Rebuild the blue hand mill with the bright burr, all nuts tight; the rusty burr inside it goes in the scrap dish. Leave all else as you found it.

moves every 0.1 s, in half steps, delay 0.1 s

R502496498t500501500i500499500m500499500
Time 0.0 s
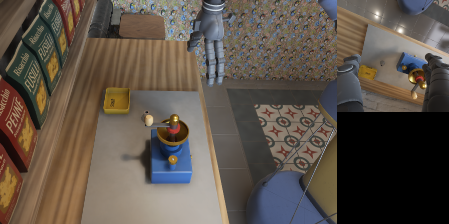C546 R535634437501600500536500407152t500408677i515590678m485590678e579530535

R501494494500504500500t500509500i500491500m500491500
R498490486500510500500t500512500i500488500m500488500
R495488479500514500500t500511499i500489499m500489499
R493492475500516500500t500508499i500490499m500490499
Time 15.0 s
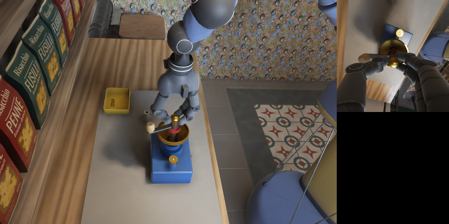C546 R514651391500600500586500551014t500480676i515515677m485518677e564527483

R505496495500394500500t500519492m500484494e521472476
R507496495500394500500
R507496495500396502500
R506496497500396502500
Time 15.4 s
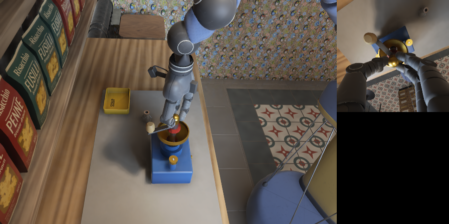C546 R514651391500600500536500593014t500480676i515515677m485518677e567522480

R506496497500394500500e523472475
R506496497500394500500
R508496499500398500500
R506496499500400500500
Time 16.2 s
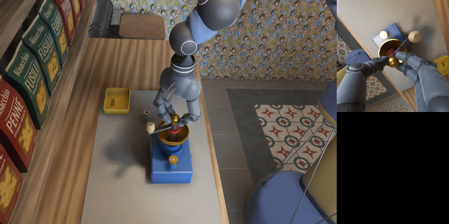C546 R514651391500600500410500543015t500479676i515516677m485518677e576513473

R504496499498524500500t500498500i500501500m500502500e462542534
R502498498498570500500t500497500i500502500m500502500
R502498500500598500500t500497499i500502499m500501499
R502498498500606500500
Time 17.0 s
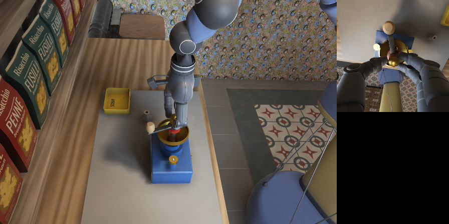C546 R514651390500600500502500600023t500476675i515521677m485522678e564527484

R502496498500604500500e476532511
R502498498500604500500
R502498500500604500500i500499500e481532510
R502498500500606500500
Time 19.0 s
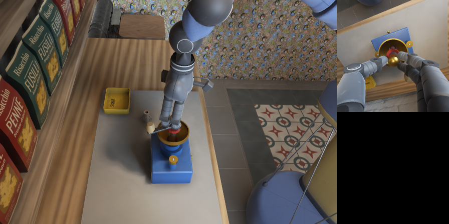C546 R515651391500600500452500412023t500476675i515520677m485522678e551548491

R502496498498596500500t500510497i500493498m500491497e489522505
R502498500500592500500t500501501i500499501m500498500
R504498499500560500500t500499501i500501501m500501501
R502498496500524500500t500514495i500490497m500490497
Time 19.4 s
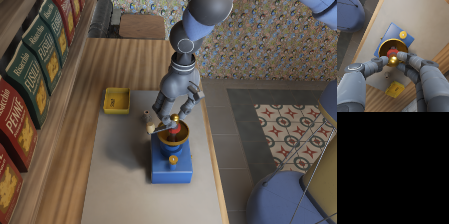C546 R515650391500600500412500452020t500477676i515519677m485520677e550551492

Rt500531485i500477490m500476490
Rt500538477i500470485m500470485
R502496498500492500500t500535480i500476488m500473487e504492499
R502496500500458500500t500534481i500476489m500472487e511476495
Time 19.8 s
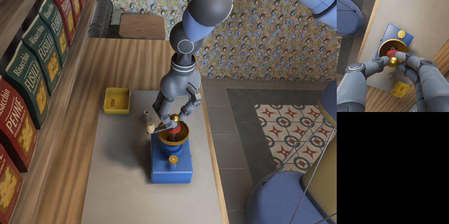C546 R515651391500600500411500455013t500481675i515515676m485518677e550551492

R502496500500422502500t500533482i500477490m500472488
R500496500500404502500e511478493
R500496500500400500500t500533483i500478490m500473488
R500496500502398500500
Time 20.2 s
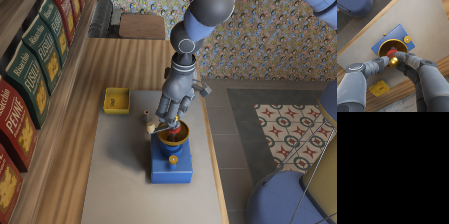C546 R515651391500600500446500416013t500480675i515515676m485518677e552547492

R498496498502398500500t500531484i500479491m500474488e509480489
R498496498502398500500
R500496498500398500500t500530484m500475489e511478489
R499496496500398500500t500530485i500480492
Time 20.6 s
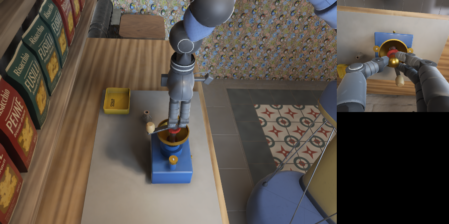C546 R514651392500600500524500403013t500480675i515515676m485518677e555541490

R500496496500398500500
R500496496502398502500e512476485
R501496494500398502500
R501496494500396502500t500529486i500481492m500476490e514472484
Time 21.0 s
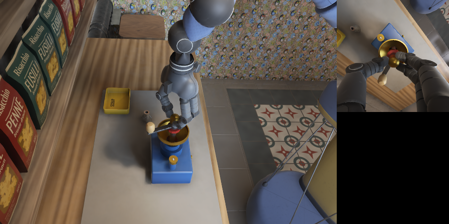C546 R514651392500600500577500436014t500480675i515515676m485518677e557538489

R501496494500394500500
R503496494502394502500t500527487i500482493m500477491
R503496492500394502500i500483493m500478491e516474482
R505496495500394502500e521470480
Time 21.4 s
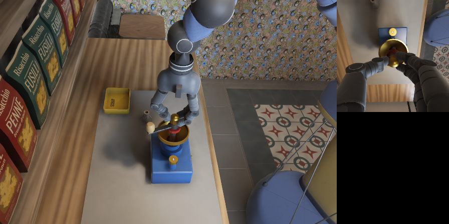C546 R514651391500600500600500505014t500480675i515515676m485518677e560532486

R505496495500394502500t500526488i500484493m500479491
R505496495500394500500
R507496495500392500500e519472478
R507496495500392502500t500525488
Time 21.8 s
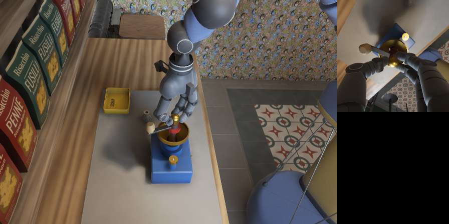C546 R513651391501600500569499572014t500480675i515515676m485518677e565526482

R509496495500394502500i500484494
R508496497500394500500t500524489e521474476
R508496497500394500500e524472473
R508496499500394500500e525472475
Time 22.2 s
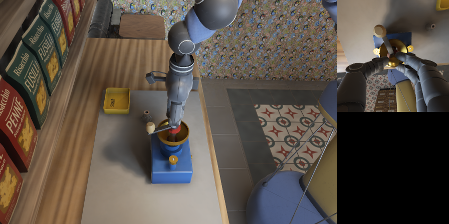C546 R514650390500600500500500600014t500480675i515515677m485518677e570519477

R508496499500396500500e523476475
R508498499500398500500e516484482
R506498501500398500500t500523490i500485494m500480492e505494493
R506498501500400500500t500520491i500487495m500482493e496502501
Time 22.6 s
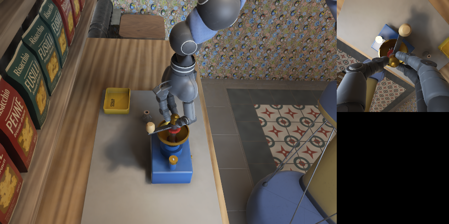C546 R514650390500600501433499574014t500480675i515516677m485518677e576513472

R506498501500428500500t500510496i500494498m500492497e491508507
Rt500499500i500501500m500501500e484516512
R504498500500520498500t500498500i500501500m500501500e462542532
R502498500500568498500t500497500i500502500m500502500
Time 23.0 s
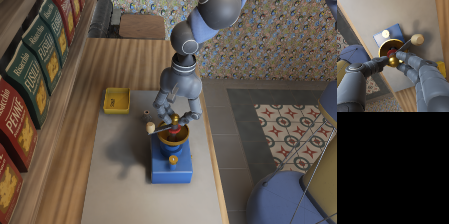C546 R515650390499600500410499543017t500479675i515517677m485520678e575513473

R502500500498598500500t500497500i500502500m500501500
R504498499500606500500
R502496496500606500500
R502496496500604500500
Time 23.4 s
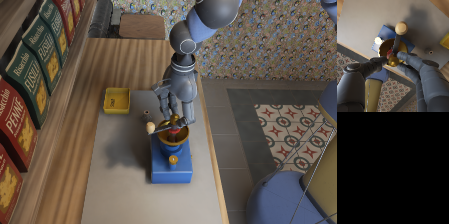C546 R514650391500600500465500594023t500476675i515520677m485522678e566524481

R500498498500604500500t500502500i500500499
R500498498500604500500e476534513
R500498498500604500500t500501500
R502496498500604500500i500499500
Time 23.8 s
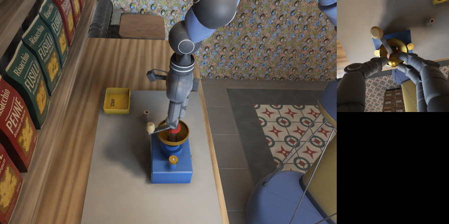C546 R514650390500600500530500595021t500477675i515520677m485522678e562529484

R502498500500604500500e478532511
R502498500500604500500
R502498500500606500500
R502496500500604500500e483530510
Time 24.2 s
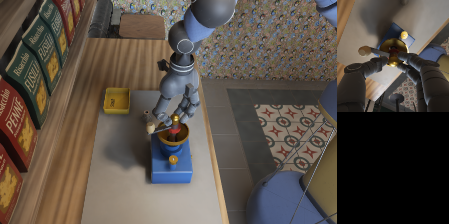C546 R514650391500600500592500540022t500477675i515520677m485522678e557537488

R502498500500602500500
R504496500500600500500e485526506
R504498500500600500500
R504498500500600500500
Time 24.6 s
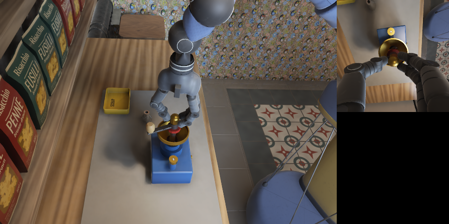C546 R514650391500600500597500477022t500477675i515520677m485522678e555540489

R504498499500600500500t500501499e487526506
R504498499500600500500
R504496499500600500500
R504496500500600500500e489524507
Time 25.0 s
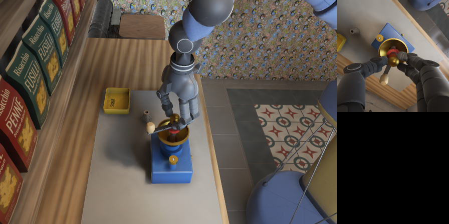C546 R514650391500600500550500414022t500476675i515520677m485522678e552547491

R504498500500598500500
R506496499500596500500
R504498497498594500500t500501500e496510501
R504498499498592500500e506486497
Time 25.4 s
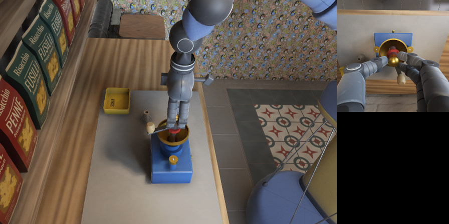C546 R514650391500600500483500401021t500477675i515520677m485522678e551550492

R506496499500590500500
R506496497500592500500t500500501m500498500e494512499
R502498496500596500500t500516494i500487496m500485495
R502498498500592500500t500531485i500476490m500474489
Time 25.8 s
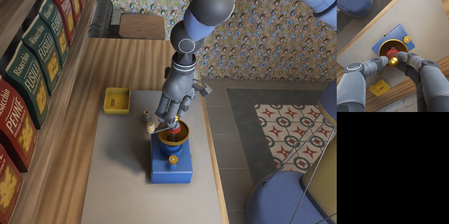C546 R515650391500600500431500427020t500477675i515519677m485521678e551549492

R502498498498560500500t500537478i500472486m500469485
R504496499500524500500t500536479i500474487m500472486
Rt500537479i500472487m500471486
Rt500535481i500473488m500472487
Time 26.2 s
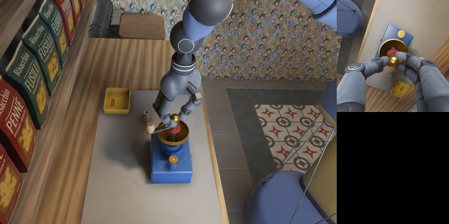C546 R515651391500600500410500456014t500480674i515516676m485517676e550552493

R502496498500492500500t500530485i500477490m500476490e504490499
R502496498500460500500t500526488i500481492m500480492e511474495
R500496498500424500500i500480492m500479492
R500496500500404500500t500527487e509480493
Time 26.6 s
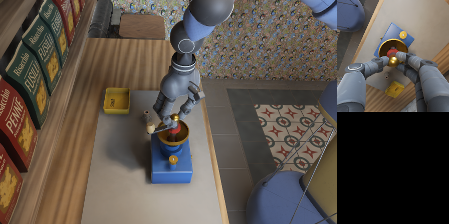C546 R515650391500600500420500440014t500480674i515516676m485517677e551549492

R500496500500398500500t500531484i500477490m500476490
R500496498502398500500t500536480i500473487m500473487e509480491
R500496498502400500500t500537479i500472486m500472486
R500496498500400500500t500536480i500473487m500473487e511478489
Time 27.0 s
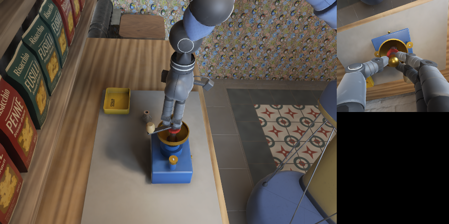C546 R514650392500600500489500401014t500480674i515516676m485517677e554544491

R500496498500400500500
R500496498500400502500
R500496496502400502500t500535481i500474488m500474488e510480487
R500496496502400500500
